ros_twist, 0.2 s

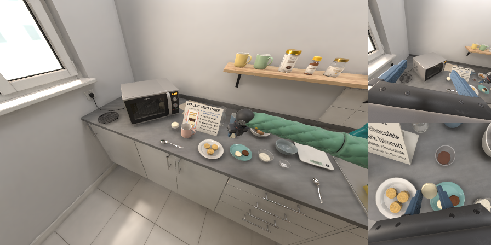R 729 -339 1022, 34 -4 -94, 7 -100 7, 39. L 515 562 1587, 93 -30 -20, -32 -94 -12, 110. Base. Head -1 38. Camera 145 -1 1593, 79 -2 -62, -2 -100 0

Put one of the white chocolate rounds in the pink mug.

right_twist: {linear: {x: 0.090, y: 0.221, z: 0.019}, angular: {x: 0.06, y: -0.39, z: 0.04}}
right_gripper: {position: 0.037}
left_twist: {linear: {x: 0.006, y: 0.003, z: -0.003}, angular: {x: 0.00, y: 0.00, z: 0.00}}
left_gripper: {position: 0.110}
cmd_vel: {linear: {x: 0.000, y: 0.000}, angular: {z: 0.00}}
head: {pan: 0.00, tilt: 0.00}
